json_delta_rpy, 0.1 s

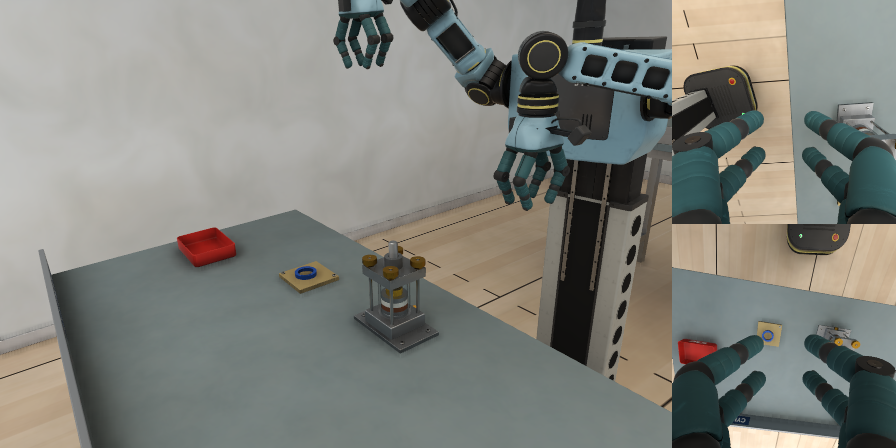R 523 -219 460, -3 -1 -100, -5 100 -1, 34, tips 19 -25 131, 19 25 131, -19 25 131, -19 -25 131. L 498 145 248, 0 0 -100, 98 -20 0, 34, tips 19 25 131, 19 -25 131, -19 -25 131, -19 25 131. Base. Camera 1234 556 530, -58 -73 -37, -77 64 -6

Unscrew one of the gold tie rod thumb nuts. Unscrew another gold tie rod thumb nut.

{"right": {"position": {"x": -1.8, "y": 9.8, "z": -35.3}, "rotation": {"roll": 0.4, "pitch": 2.7, "yaw": 8.7}}}
